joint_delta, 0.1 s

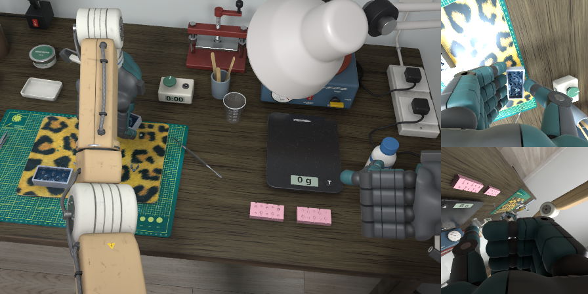R joints 49 38 118 95 -80 -74, 532 -40 179, 16 92 -37, -77 35 54, 41, tips 0 -96 181, 43 -29 118, 14 -29 118, -14 -29 118, -43 -29 118. L joints 85 39 39 24 -111 153, 756 426 70, 10 3 -99, 94 -32 8, 35, tips 0 34 180, 43 -27 184, 14 -27 184, -14 -27 184, -43 -27 184. Torso joints 230. Camera 99 169 855, 60 2 -80, 9 -100 4

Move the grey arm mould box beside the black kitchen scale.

R500500500500500500501t500500500i500500500m500500500r500500500l500500500 L439507632527483463485t500487497i500506498m500506498r500506498l500506498
